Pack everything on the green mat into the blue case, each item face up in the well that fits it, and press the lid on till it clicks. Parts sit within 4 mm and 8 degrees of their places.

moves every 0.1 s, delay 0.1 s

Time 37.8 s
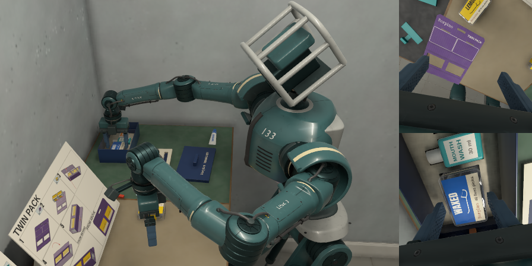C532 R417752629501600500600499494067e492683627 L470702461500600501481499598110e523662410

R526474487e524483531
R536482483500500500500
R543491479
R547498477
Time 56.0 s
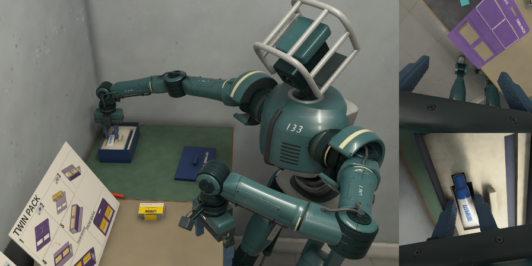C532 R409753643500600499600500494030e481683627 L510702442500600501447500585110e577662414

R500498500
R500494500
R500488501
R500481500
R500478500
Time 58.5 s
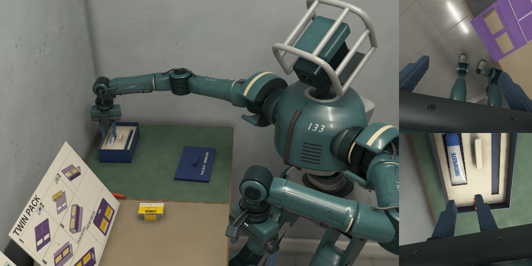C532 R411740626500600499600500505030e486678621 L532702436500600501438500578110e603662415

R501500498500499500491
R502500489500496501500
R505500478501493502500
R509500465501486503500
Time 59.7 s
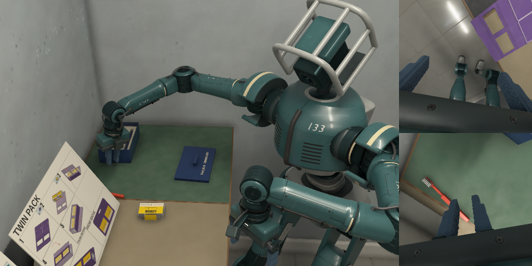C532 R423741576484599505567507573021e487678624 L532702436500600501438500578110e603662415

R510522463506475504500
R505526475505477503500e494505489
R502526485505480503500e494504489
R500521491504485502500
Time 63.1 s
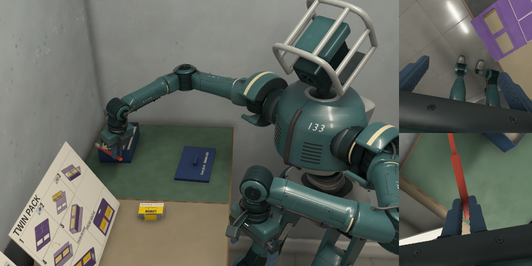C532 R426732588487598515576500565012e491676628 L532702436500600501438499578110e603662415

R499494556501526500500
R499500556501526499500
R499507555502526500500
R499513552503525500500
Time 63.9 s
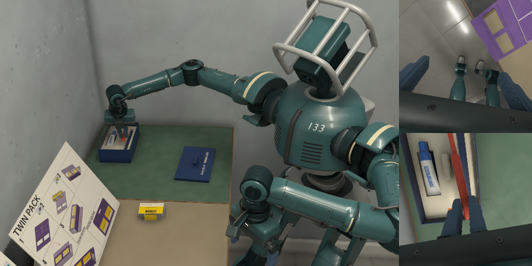C532 R425743627501597525600499498012e496676634 L532702436500600501438499578110e603662415

R500520503501505501500
R500513500
R500506500
R500502500
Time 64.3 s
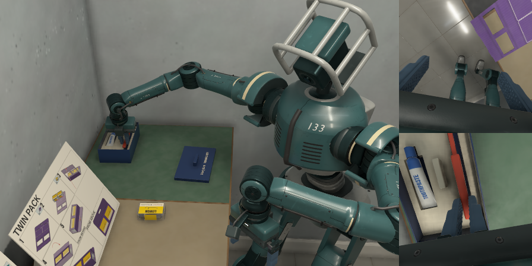C532 R425750628502597526600500494012e495677633 L532702436500600501438499578110e603662415

hold
hold
R501500499
R502501499
R502502500
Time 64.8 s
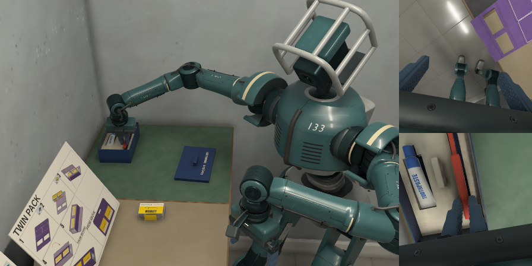C532 R426750627501597526600500494012e495677633 L532702436500600501438500578110e603662415

R501503500
R500504500
R500505500
R500504500
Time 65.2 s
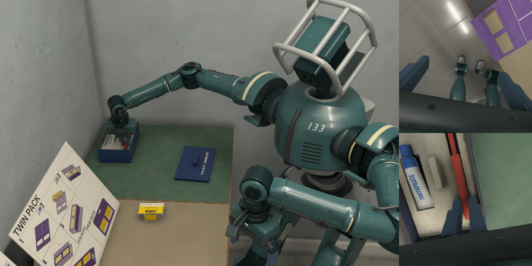C532 R426752628502597526600500494012e495677633 L532702436500600501438500578110e603662415

R500503500
hold
hold
hold
R500500500500500500510
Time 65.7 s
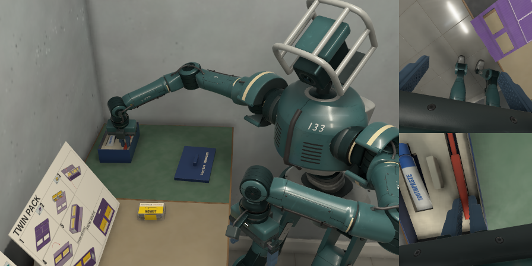C532 R426752628502597526600500494012e495678633 L532702436500600501438500578110e603662415

R500500500500500500507
hold
hold
R500495500
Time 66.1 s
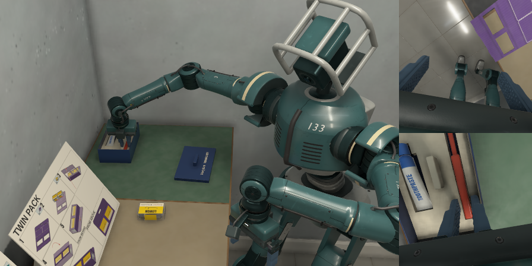C532 R426752628502597526600500494019e495678633 L532702436500600501438500578110e603662415

R501485500
R507478498499500500500
R518475495
R531479493498501500517
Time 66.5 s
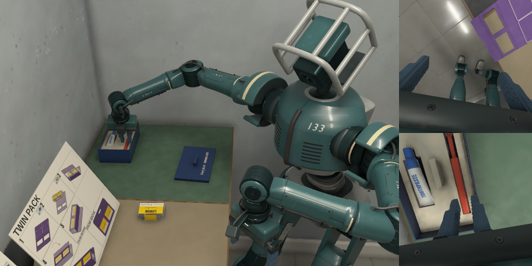C532 R430744626501597525600500494019e499675637 L532702436500600501438500578110e603662415

R542488490496502500500e530490526
R549497489495502500500e534492526
R551500488495502500500e536492524
R551501487495502500500e535492520
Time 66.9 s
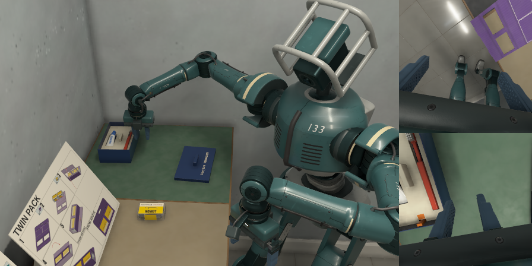C532 R449741622501598519600501492036e513671648 L532702436500600501438499579110e603662416

R551501487495502500500e535491517
R552501488495501500500e538493516
R552501488495502499500
R551502487494502499500
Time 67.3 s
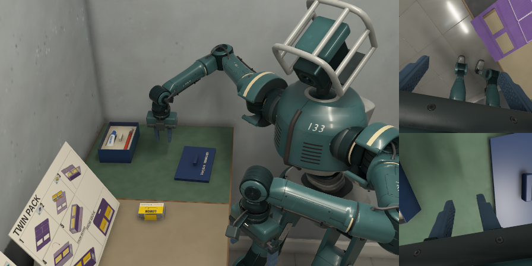C532 R472741616500599512599501489036e529667654 L532702436500600501438500578110e603662415

R551503487494502500500
R547507488495502500500e536495507
R541513490495502500500
R530518492495502500500
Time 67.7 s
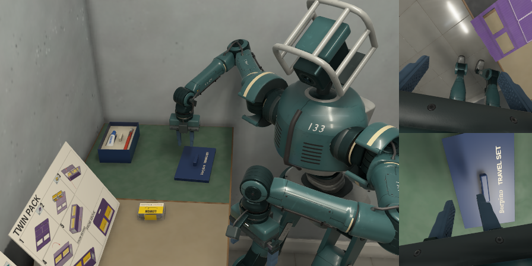C532 R492744611500600505599501486036e544665657 L532702436500600501438499578110e603662415

R520521494496501499500
R510519497497501499500
R504515499
R501508500499500500500
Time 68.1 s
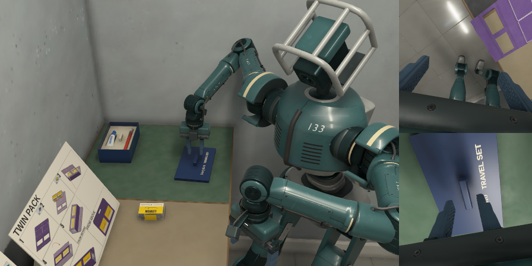C532 R497752610500600500599500484036e546664657 L532702436500600501438499578110e603662415

R500503500499500500500
hold
hold
R500504500
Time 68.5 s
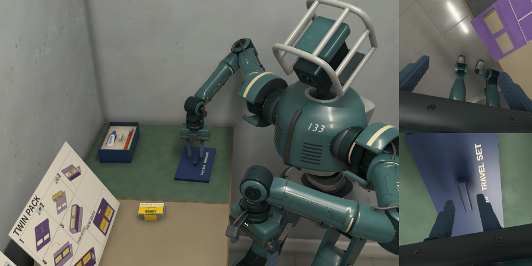C532 R497752610500600500599500484036e546664657 L532702436500600501438500578110e603662415

R500509500
R500514500
R500516500e493506500
R500514500
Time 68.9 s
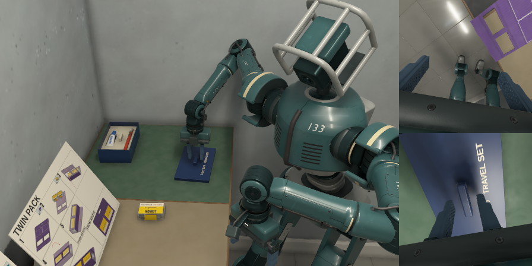C532 R498758610501600500599499484036e543666657 L532702436500600501438499578110e603662415

R500509500
R500505500
hold
hold
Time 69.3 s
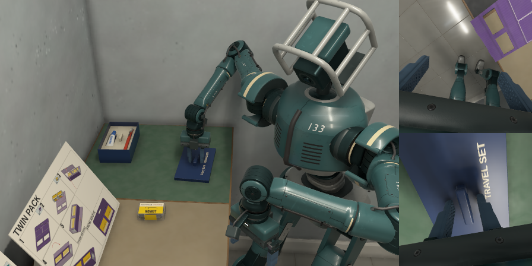C532 R498761610500600500599500484036e541667657 L532702436500600501438499578110e603662415

R500499500500500500464
hold
hold
hold
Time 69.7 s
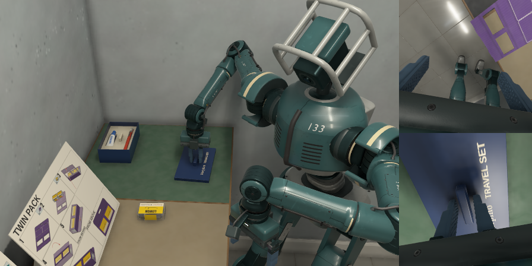C532 R497760610500600500599500484016e541666657 L532702436500600501438499578110e603662415

hold
hold
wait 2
R500490500
R499478500
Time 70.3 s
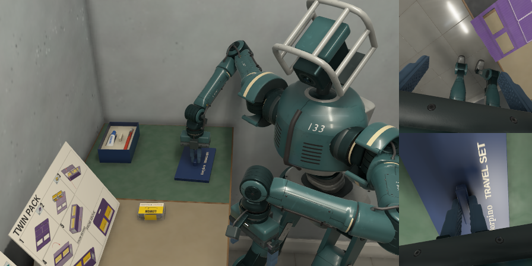C532 R497760610500600500599500484013e542666657 L532702436500600501438500578110e603662415

R493467502500499500500
R485462506e512498501
R474464511500499500500
R463470514500499500500
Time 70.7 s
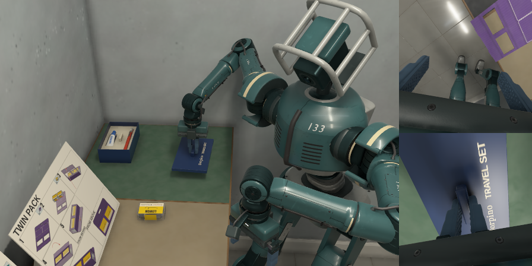C532 R493745611500600499599500485013e547665657 L532702436500600501438499578110e603662415

R455479517500499500500
R452488518500498500500e473507497
R451494519e469510495
R450498519501498501500
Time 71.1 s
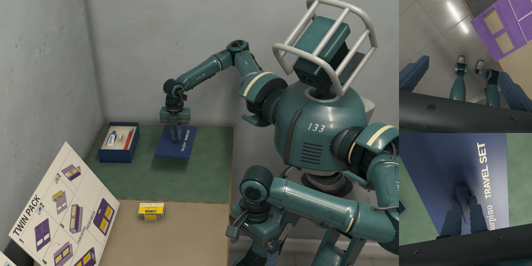C532 R473738619501600499599499488013e535667656 L532702436500600501438500578110e603662415

R450500520501498501500
R450500520
R450500519500499501500
R450500519501498501500
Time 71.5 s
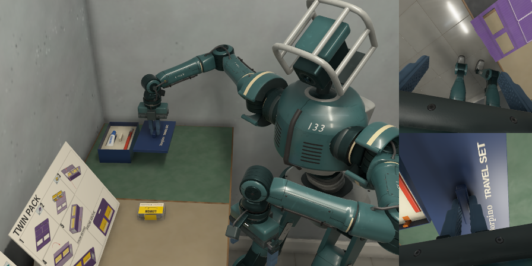C532 R452737628501600499599499490013e520669651 L532702436500600501438500578110e603662415

R450500520501498501500
R450500520501498500500
R453501519
R459503516501499501500
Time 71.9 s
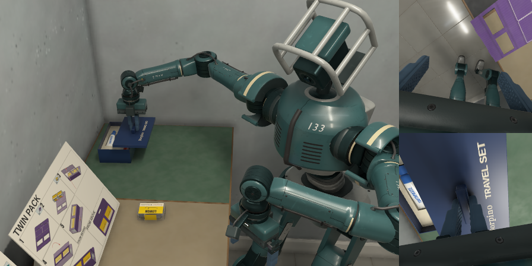C532 R430737636501600499600499493013e502673640 L532702436500600501438500578110e603662415

R468507513
R477510510
R488511506
R496510503
